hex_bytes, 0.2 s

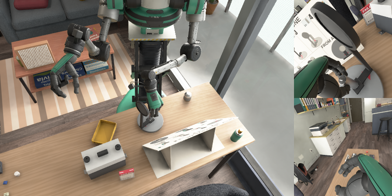R -248 614 472, 34 66 -67, -89 -1 -45, 27, tips 15 26 125, 24 67 126, 7 68 126, -10 40 66, -21 39 59. L 70 1012 652, 0 100 0, -41 0 91, 18, tips 16 -31 124, 24 -65 125, 7 -63 125, -10 -43 56, -22 -42 51. Base. Camera 1109, 4 80 60, 100 -4 0

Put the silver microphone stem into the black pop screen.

800800800800800800B6580080080080080080080080080080080080080080080080280183A800800800F91800800800800800800800800800800800800800800800800800800
